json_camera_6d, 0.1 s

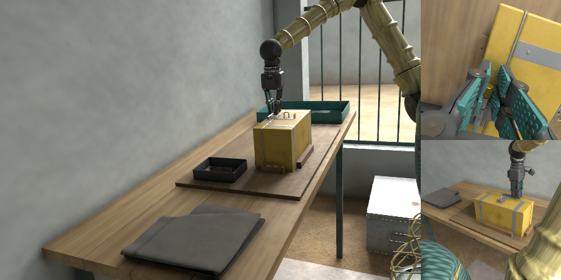R 257 -124 1495, 11 94 31, 89 4 -46, 12. Base. Camera 529, -10 -95 -28
{"arm": {"position": [0.257, -0.124, 1.495], "rotation": [0.449, -0.326, 0.832, 0.886, 0.045, -0.461], "gripper": 0.012}, "base": [0.000, 0.000, 0.000]}

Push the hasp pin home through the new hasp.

{"arm": {"position": [0.256, -0.124, 1.492], "rotation": [0.451, -0.321, 0.833, 0.886, 0.046, -0.462], "gripper": 0.000}, "base": [0.000, 0.000, 0.000]}
